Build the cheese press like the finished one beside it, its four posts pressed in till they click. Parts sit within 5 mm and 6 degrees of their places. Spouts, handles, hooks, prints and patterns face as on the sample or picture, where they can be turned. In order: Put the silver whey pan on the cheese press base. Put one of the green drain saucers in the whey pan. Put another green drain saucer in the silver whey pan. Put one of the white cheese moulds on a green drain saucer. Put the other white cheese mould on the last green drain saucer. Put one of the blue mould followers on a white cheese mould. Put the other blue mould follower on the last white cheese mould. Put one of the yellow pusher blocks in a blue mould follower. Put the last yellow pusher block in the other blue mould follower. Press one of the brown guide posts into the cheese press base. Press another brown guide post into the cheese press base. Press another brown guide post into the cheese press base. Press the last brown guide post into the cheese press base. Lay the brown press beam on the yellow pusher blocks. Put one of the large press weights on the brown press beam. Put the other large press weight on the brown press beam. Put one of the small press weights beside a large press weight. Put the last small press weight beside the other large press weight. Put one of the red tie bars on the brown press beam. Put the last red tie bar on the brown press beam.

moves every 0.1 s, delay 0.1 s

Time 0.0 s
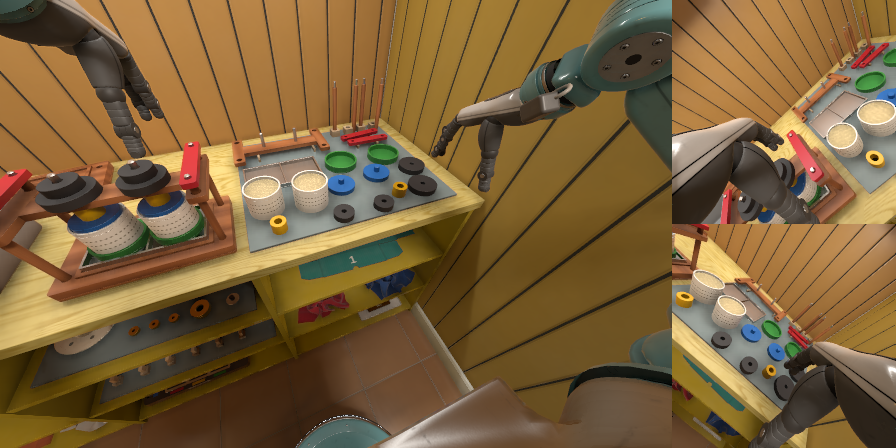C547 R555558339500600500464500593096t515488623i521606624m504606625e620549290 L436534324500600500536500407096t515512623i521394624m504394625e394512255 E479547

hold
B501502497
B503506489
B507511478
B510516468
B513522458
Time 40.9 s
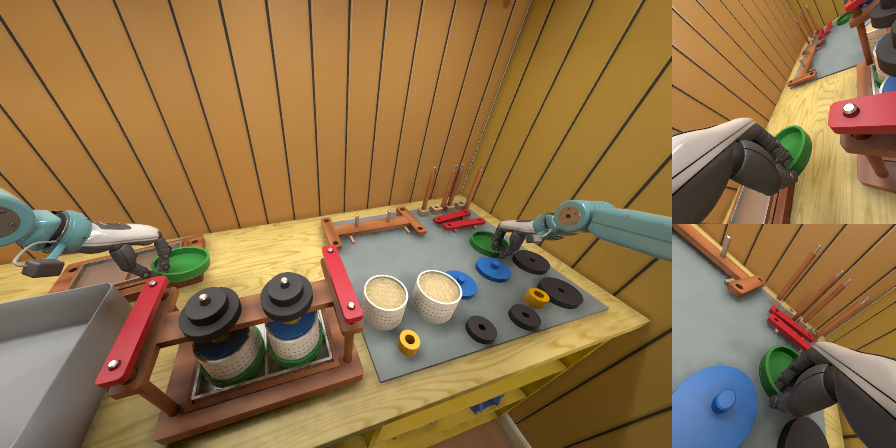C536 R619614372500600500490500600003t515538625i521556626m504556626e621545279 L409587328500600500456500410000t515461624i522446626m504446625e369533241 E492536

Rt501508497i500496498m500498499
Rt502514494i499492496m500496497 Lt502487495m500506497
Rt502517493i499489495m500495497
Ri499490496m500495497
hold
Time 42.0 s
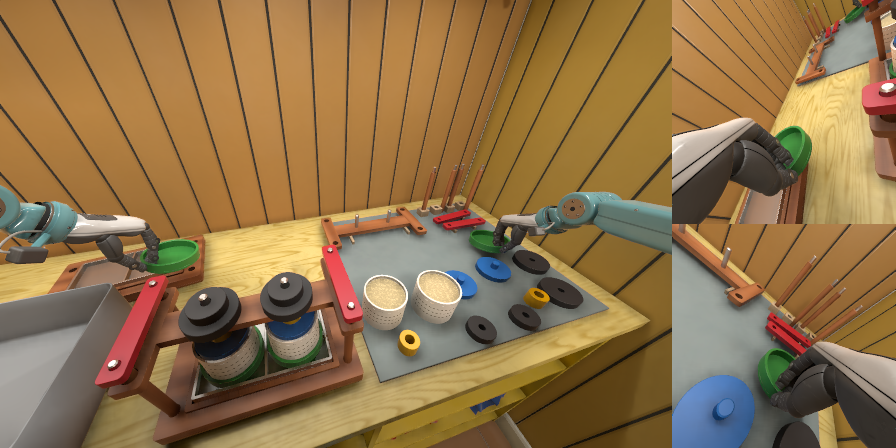C536 R616608370500600500489500599000t515540624i521555625m504556625e622543277 L400584333502600501458502409000t515461624i522446626m504446625e369533242 E492536

R456474484500495500500e507486487 L459501522503497498500
R452476482500495501500 L461514521503498499500
R451476482500495501500 L465525519503498499500
R451475482500495500500 L469532516503498499500
R451475483499494500500 L472532515502498499500
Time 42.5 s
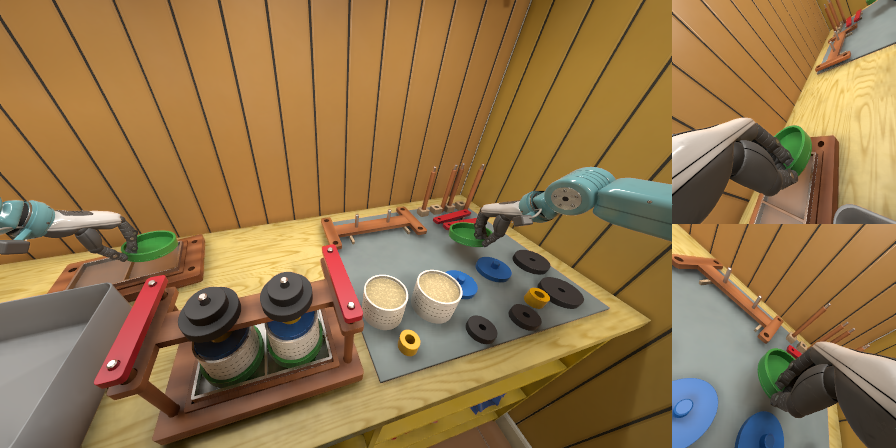C536 R592594362500600500481500598000t515540624i521555625m504556625e625538272 L380590343505600507462508408000t515461624i522446626m504446625e370537247 E492536

R452475483499494501500 L478526512502498499500
R452476483500494501500 L485517508
R452476482500495500500e492485508 L493508503
R454477483500495500500e490484511
R463481487499496501500t501514495i499489496m501494498e491488510
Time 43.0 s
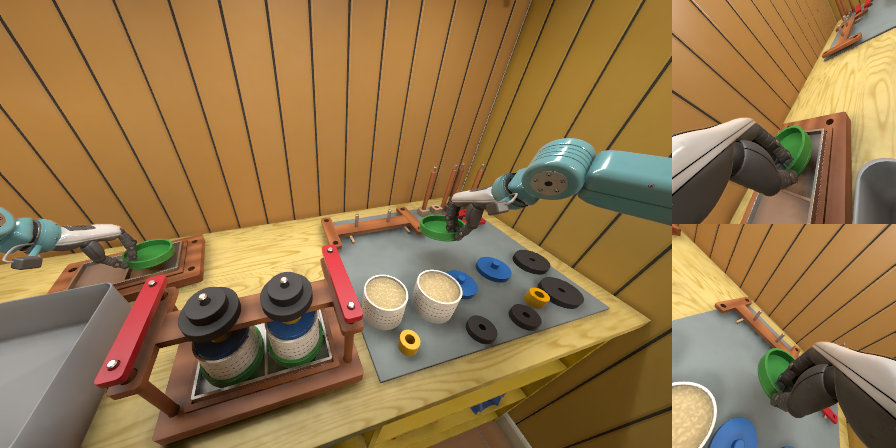C536 R567581352501600500471500596000t515540624i521555625m504556625e623532274 L372600348506599509464510407000t515461624i522446626m504446625e373544254 E492536

R475487491499497501500e494491506
R487493495 L500499500e500497501
R495498498500499500500 Le501495500
hold
hold
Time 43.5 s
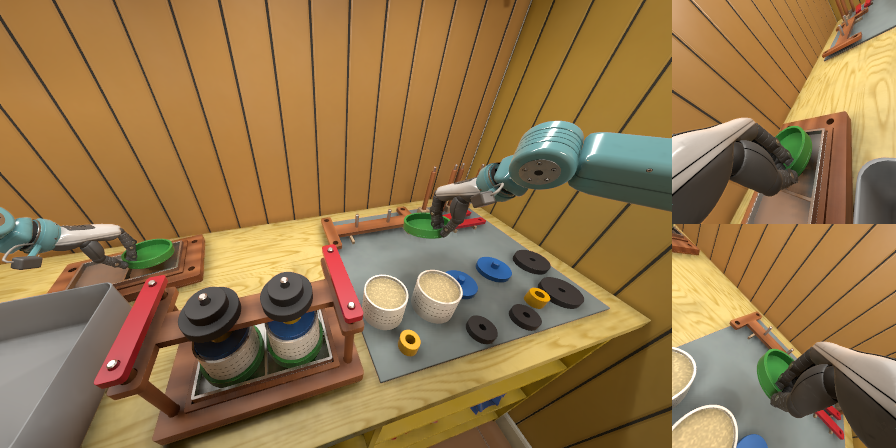C536 R557576349500600500467500594000t515540624i520555625m505556626e620528277 L372600348506599509464511407000t515461624i522446626m504446625e373543254 E492536

hold
hold
L500502500
L500505501
L500507501
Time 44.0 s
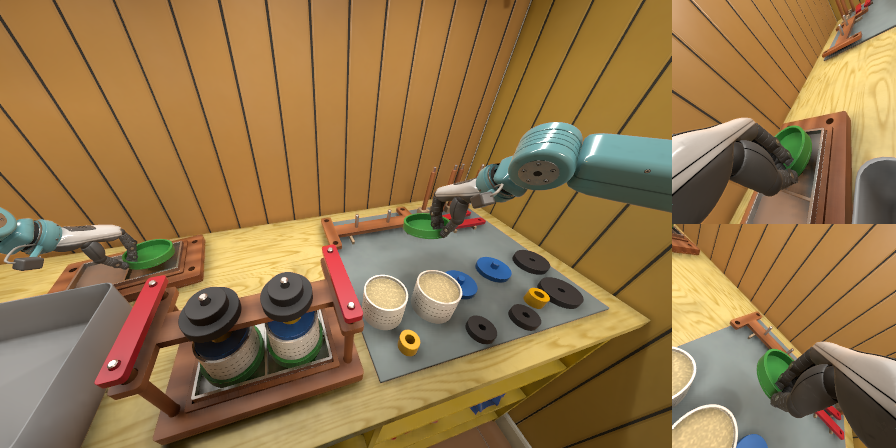C536 R557576349500600499467501594000t515540624i520555625m505556626e620528277 L372601348506599509464510407000t515461624i522446626m504446625e373543254 E492536

L500507500
L501506501
L501505502
L500505501501500500500
L500506500503500499500
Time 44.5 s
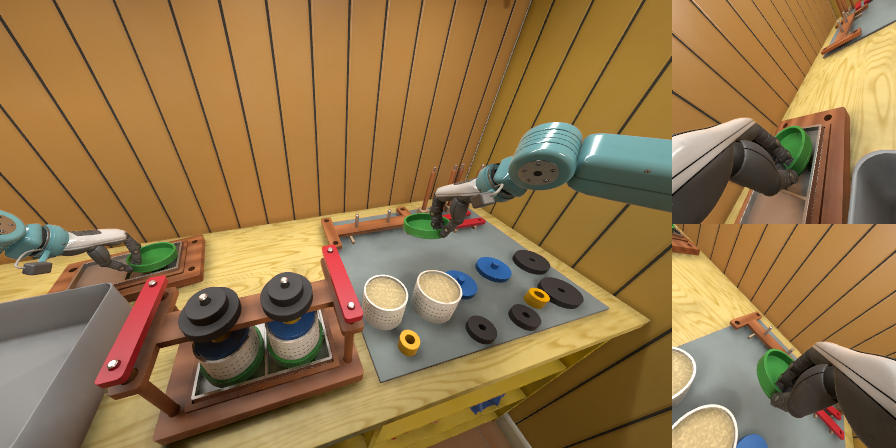C536 R557576349500600499467501594000t515540624i520555625m505556626e620528277 L372604349506599509464511407000t515461624i522446626m504446625e374545255 E492536

L500506498504500498500
L499505498505500498500
L499506497506500498500
L500505497506500498500
L499503498
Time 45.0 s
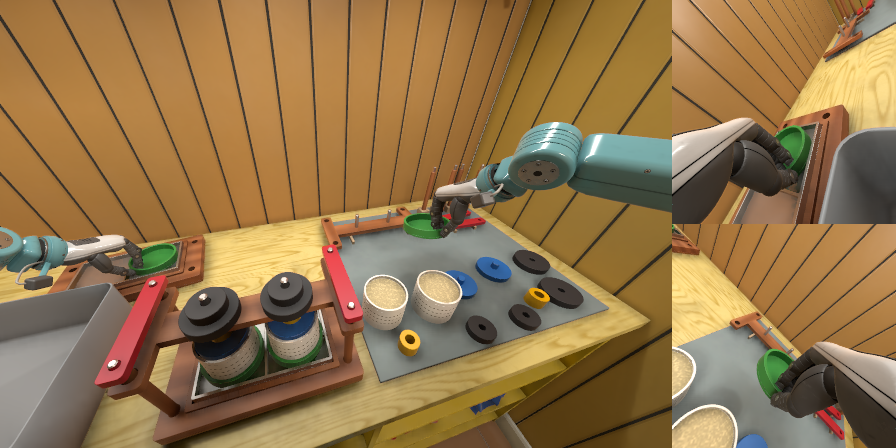C536 R557576349500600499467501594000t515540624i520555625m505556626e620528277 L372607348509598517464519409000t515461624i522446626m504446625e372548252 E492536

hold
Rm500493496
L500500500
Lt501491497i499508497m500504498
L500501500t500497499i500503499m500501499
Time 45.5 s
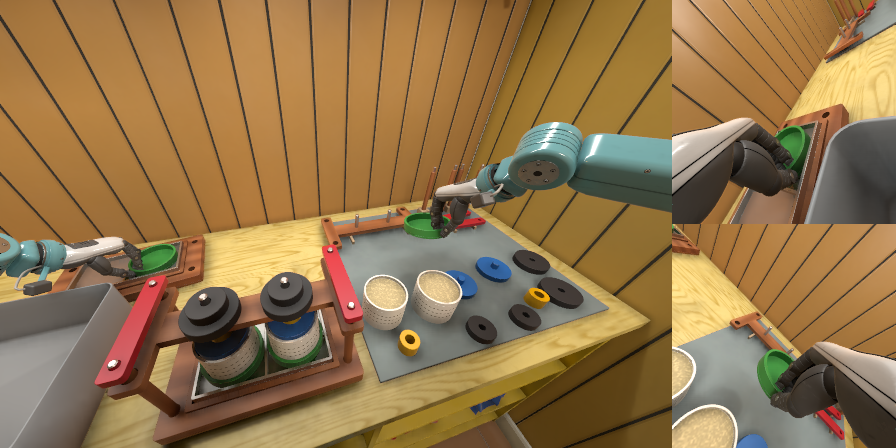C536 R557576349500600499467501594000t515540624i520555625m504555625e620528277 L372608348510598519465521409000t515461624i522446626m504446625e372549250 E492536

Lt500501500i500499500m500499500
L500501500t500501500i500498500m500499500
Lt500502500i500498500m500498500
Lt500502500i500498500m500498500
L500499500t500506500i500493500m500494500
L500490500t500506500m500494500
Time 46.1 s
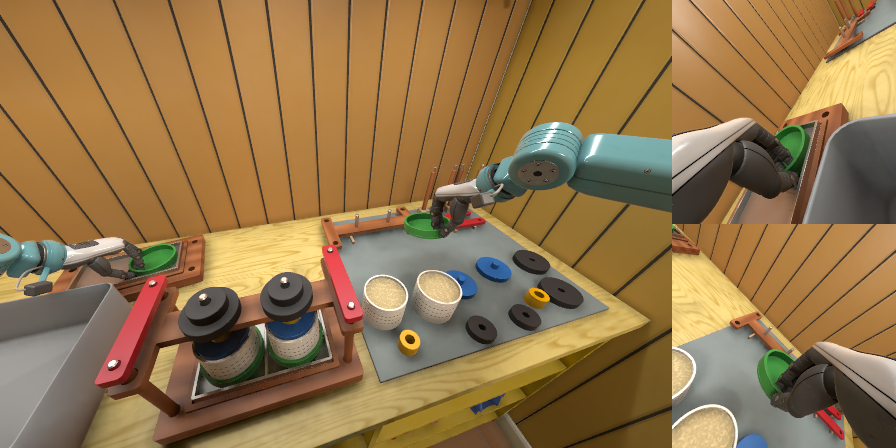C536 R557576349500600499467501594000t515540624i520555625m504555625e620528277 L372608348510598519465521409007t515465624i522443626m504442625e372550250 E492536

L500479500t500503501i499495500
L502466499
L504457497t500502500i500498500m500498500
L506450497499500500500t500508500i500493500m500493500e497478493
L507446496t500513500i500487500m500488500e498476495
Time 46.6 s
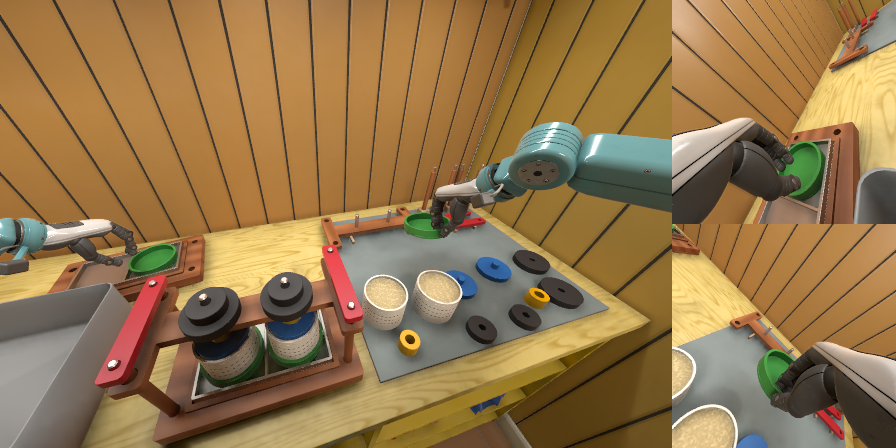C536 R557576349500600500467501594000t515540624i520555625m504555625e620528277 L373592347510598519465521409019t515470625i521436626m504436625e370544248 E492536

L509445496498500501500t500515500i500485500m500486500e500477496
L512446494m500490500e501478495
L520451490497501502500
L529457485495501502500
L538471480494500503500
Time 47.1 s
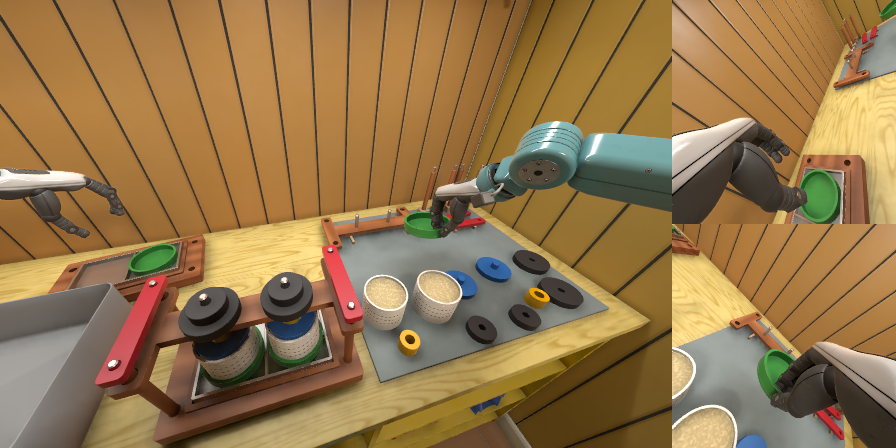C536 R557576349500600500467500594000t515540624i520555625m504555625e620528277 L381564343507599515464517408051t515486625i521420626m504421625e370532245 E492536

L545482478493500503500
L548491476493501503500
L546497476493501503500e502488496
L537500480494500502500
L526500487495500501500
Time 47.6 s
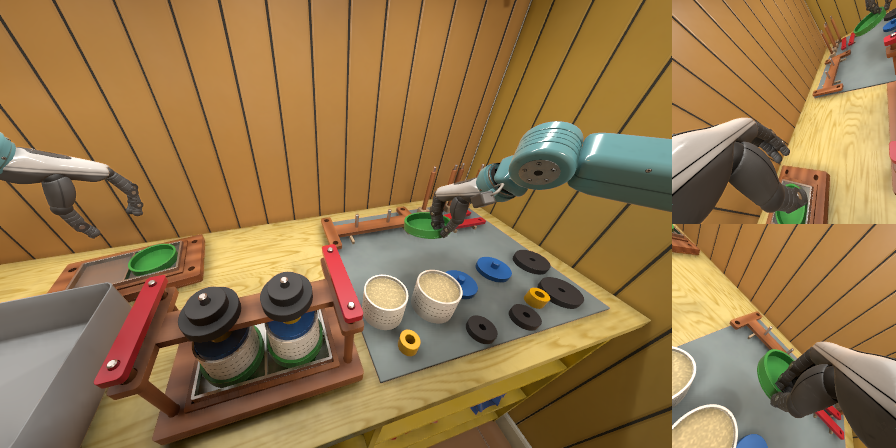C536 R557576349500600499467501594000t515540624i520555625m504555625e620528277 L404557331501600503463503407051t515486625i521420626m504420625e370525241 E492536

L514500493
hold
L500500500500500500500
hold
hold
hold
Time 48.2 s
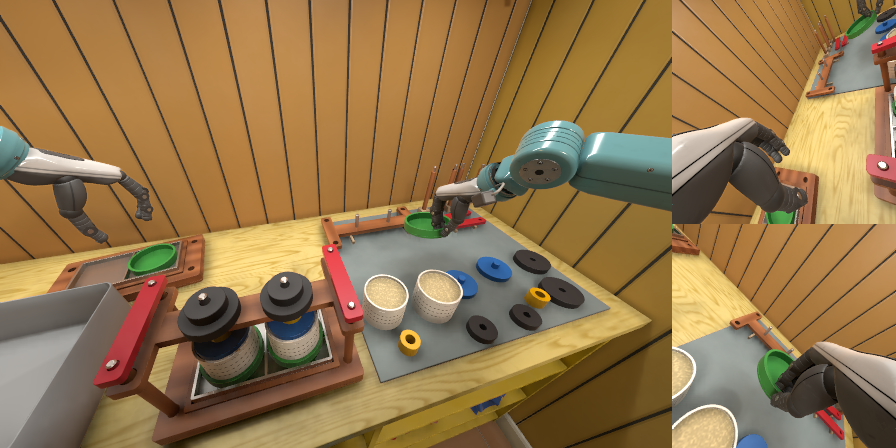C536 R557576349500600500467501594000t515540624i520555625m504555625e620528277 L409557328500600500463500407051t515486625i521420626m504420625e371523241 E492536

hold
hold
L501500500
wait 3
B500501504
B500505515
B500510530
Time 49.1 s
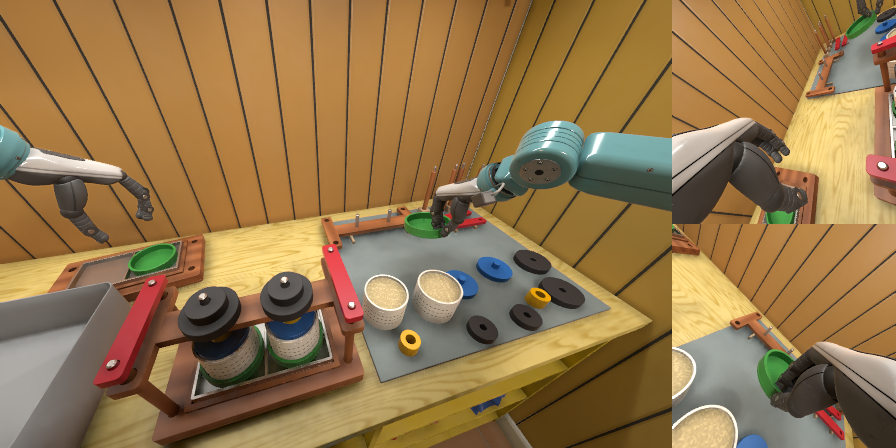C536 R557576349500600499467501594000t515540624i520555625m504555625e620528277 L409557328500600500463500407051t515486625i521420626m504420625e371523241 E492536

B501515545
B501519557
B500522564
B500523568
R500499499 B500523568
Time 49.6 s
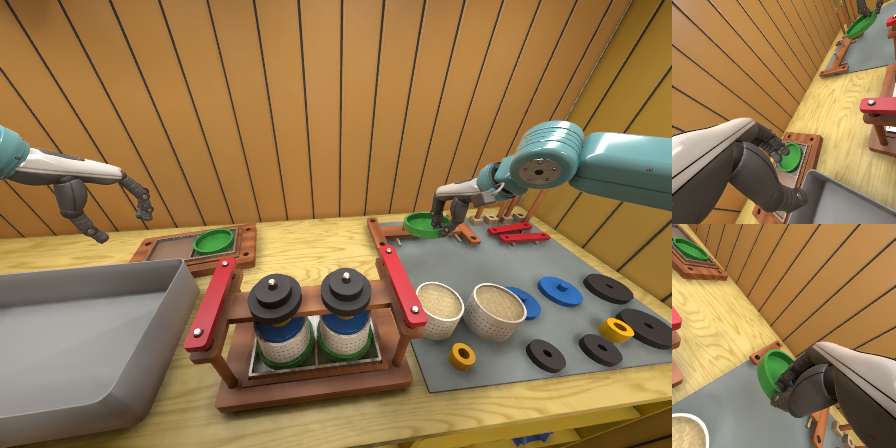C536 R557576349500600499467501594000t515540624i520555626m504555625e620528277 L409557328500600500463500407051t515486625i521420626m504420625e371523241 E492536

B500522563
B500519554
Rt501513495i500489495 B500514543
B500509529
B500504514
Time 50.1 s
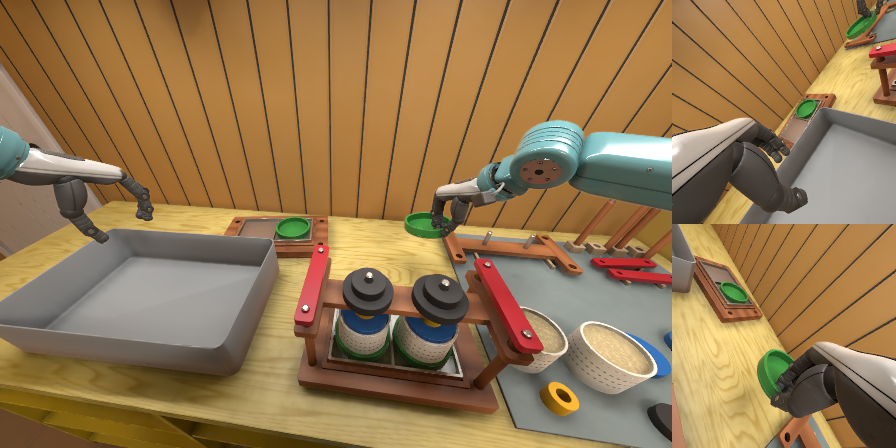C536 R558576349501600499467501594000t515540624i521555625m504555625e620528277 L409557328500600500463500407051t515486625i521420626m504420625e372523241 E492536

B501503509
B503505518
B505510534
B507515549
B509519560
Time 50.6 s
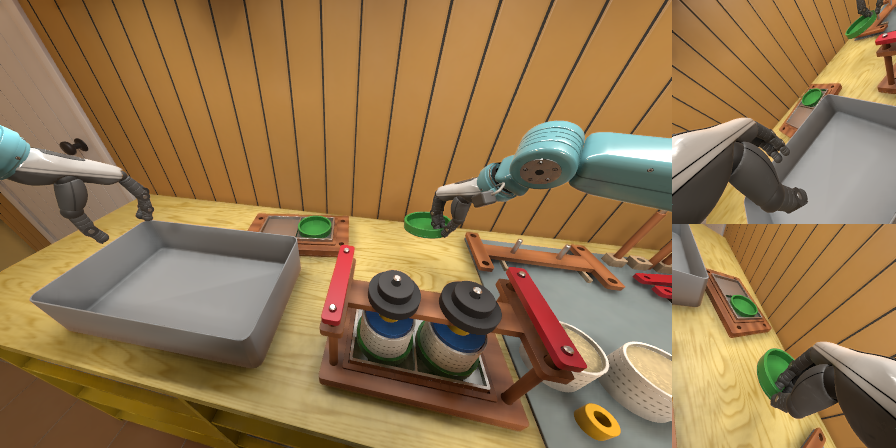C536 R557576349500600500467500594000t514540624i521554625m504555625e619528277 L409557328500600500463500407051t515486625i521420626m504420625e371523241 E492536

B510521566
B510521569
B509520567
B508519561
B507516552
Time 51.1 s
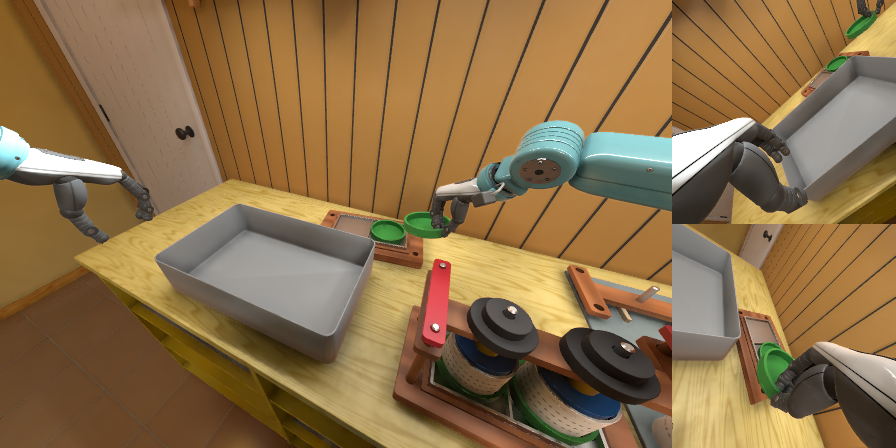C536 R557576349500600499467501594000t514540624i521554625m504555625e620528277 L409557328500600500463500407051t515486625i521420626m504420625e371523241 E492536

B506512540
B504507524
B502502509
hold
hold
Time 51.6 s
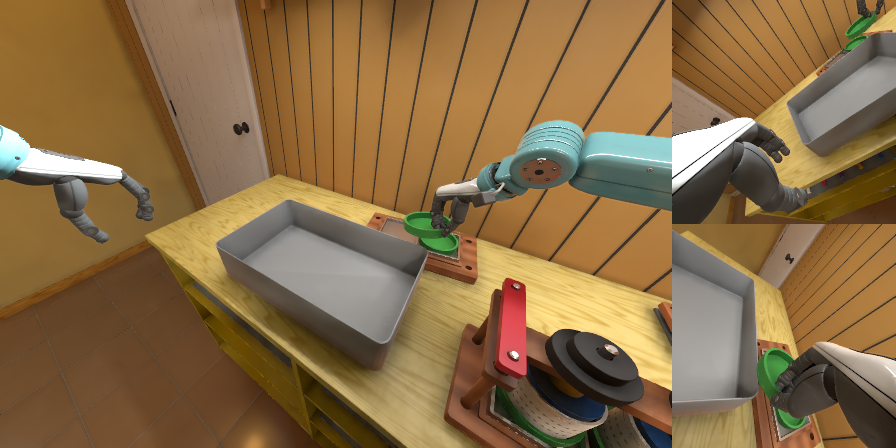C536 R557576349501600499467501594000t514540624i521554625m504555625e620528277 L409557328500600500463500407051t515486625i521420626m504420625e371523241 E492536

hold
hold
hold
hold
R498500510501500500500
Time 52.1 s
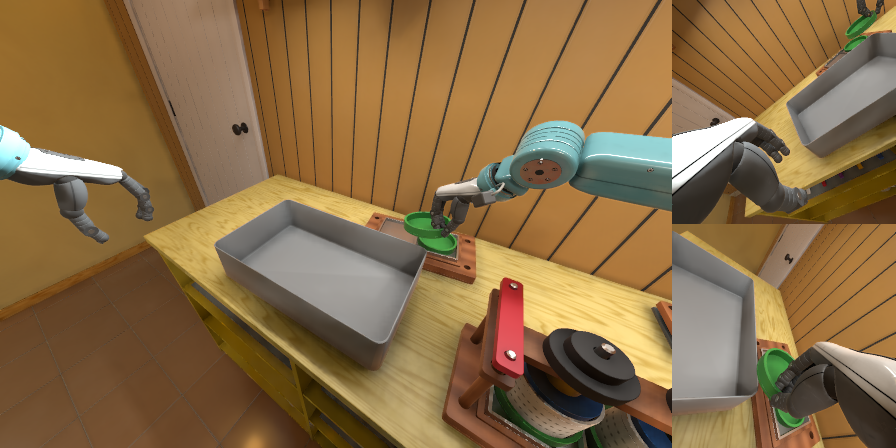C536 R557576349500600500467501594000t514540624i521554625m504555625e620528277 L409557328500600500463500407051t515486625i521420626m504420625e371523241 E492536

R496502522502500501500
R494508533503500501500t502514495i499490496
R493514540503500501500
R493523541503500501500
R494531538504500501500e480507522
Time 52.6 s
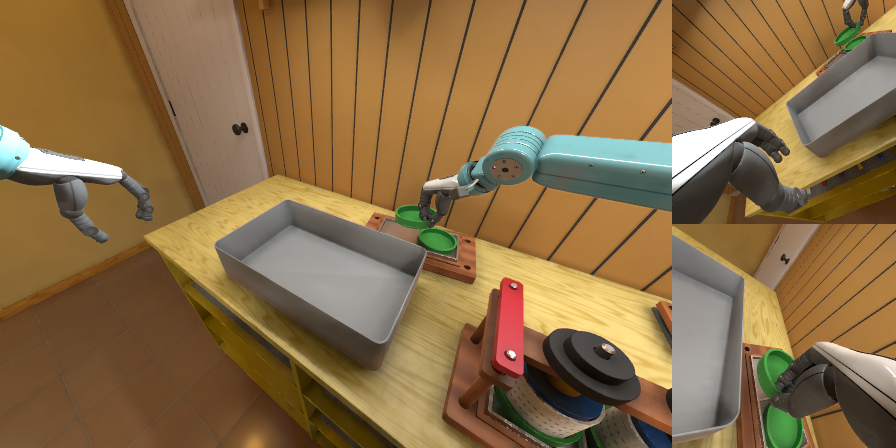C536 R555580364499600503467497594000t515540624i521555625m504555625e614528284 L409557328500600500463500407051t515486625i521420626m504420625e371523241 E492536

R495536532
R496536526503500500500
R497532519
R498523512502500501500
R499511506
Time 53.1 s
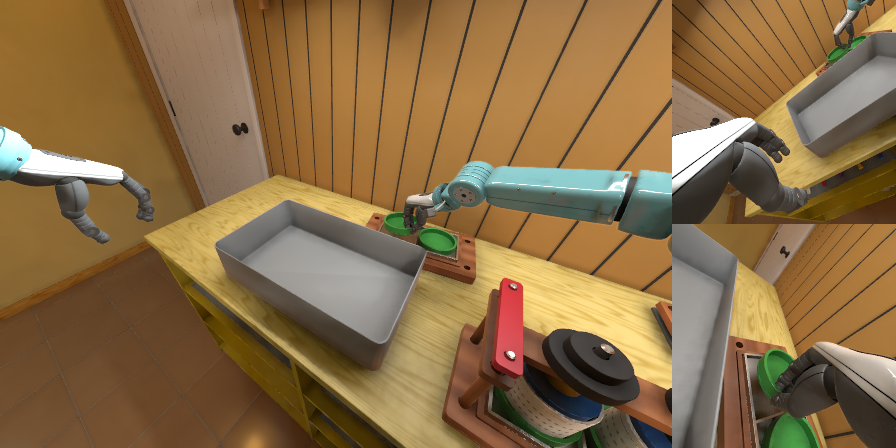C536 R552598378498600506467493594000t515540624i521555625m504555625e604535295 L409557328500600500463500407051t515486625i521420626m504420625e371523241 E492536

hold
hold
hold
hold
hold
hold
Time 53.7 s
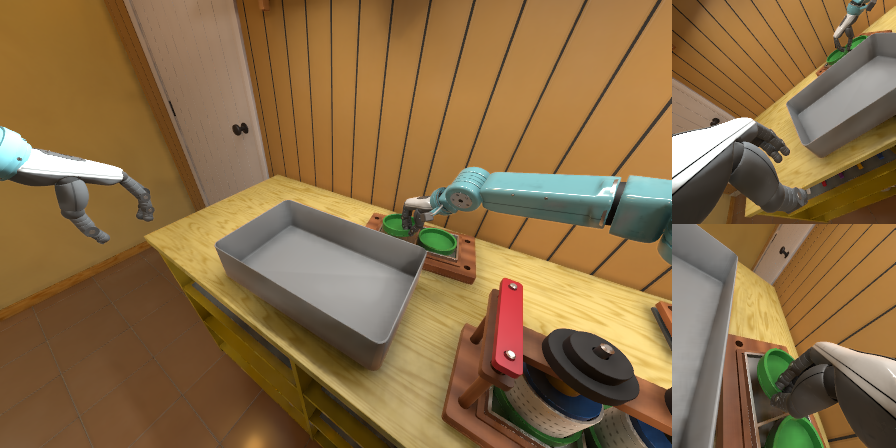C536 R552600379497600507467492594000t515540624i521555625m504555625e603536296 L409557328500600500463500407051t515486625i521420626m504420625e371523241 E492536

R501503499
R501505499
R501507499
R500507500
R500506502
R499505503
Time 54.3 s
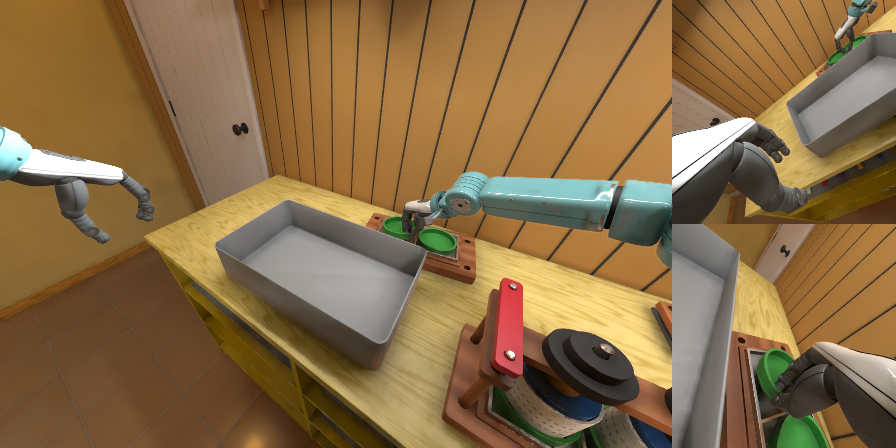C536 R552603379497600507467492594000t515540624i521555625m504555625e603537296 L409557328500600500463500407051t515486625i521420626m504420625e371523241 E492536

R499505501501500500500
R499505499502500500500
R501505498504500501500
R501505498505500502500
R502506498505500502500
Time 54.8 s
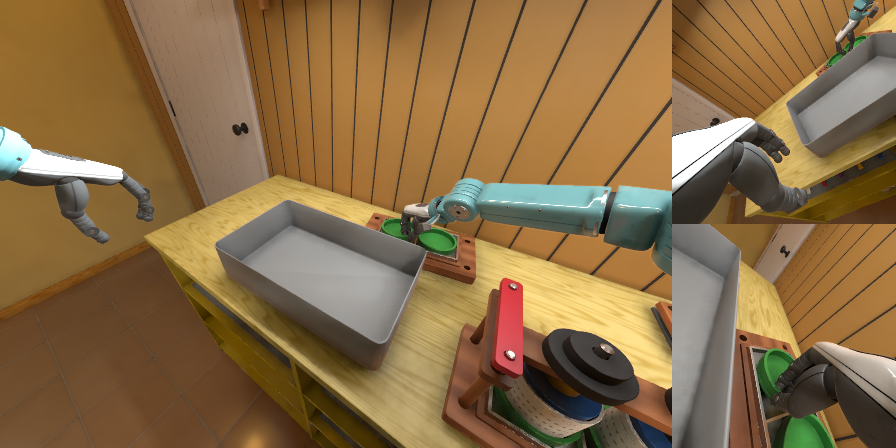C536 R552605379497599510467489594000t515540624i521555625m504555625e604539296 L409557328500600500463500407051t515486625i521420626m504420625e371523241 E492536

R501506498505500502500
hold
Rt503513496
hold
hold
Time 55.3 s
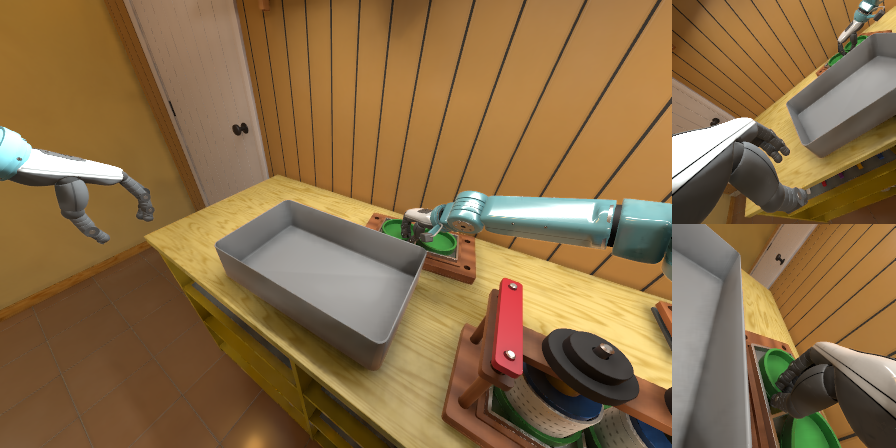C536 R552607379494598517468482593000t515540624i521555625m504555625e606542294 L409557328500600500463500407051t515486625i521420626m504420625e371523241 E492536

R500501500t501507498i500495498m500497498
Rt499500500i500499500m500499500
Rt500499500i500501500m500501500
Rt500498500i500501500m500502500
Rt500498500i500502500m500502500
R500499500t500497500i500503500m500503500e500496500
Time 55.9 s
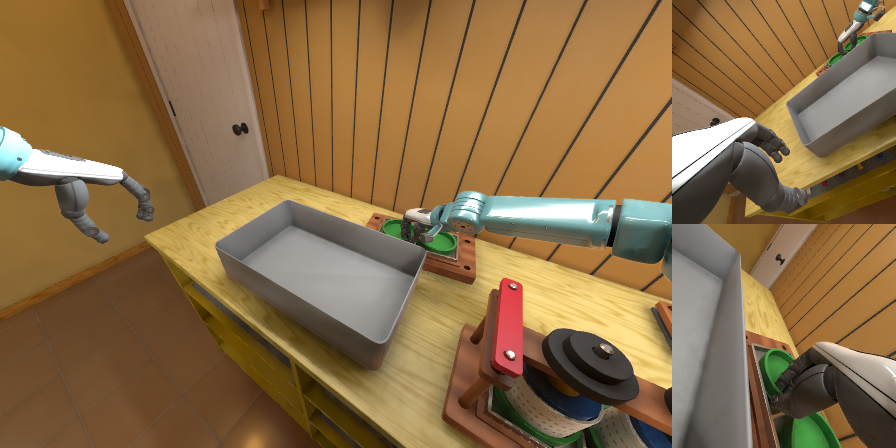C536 R552608379494598517468482593004t515538625i521557625m504557625e606542294 L409557328500600500463500407051t515486625i521420626m504420625e371523241 E492536

R500491499t500494500i500506500m500505500e501493499
R500481499m500505500e503491497
R499470497500499500500e504485495
R498462494t501498500i500501500
R497455489499498499500t501494500i500506500m500506500
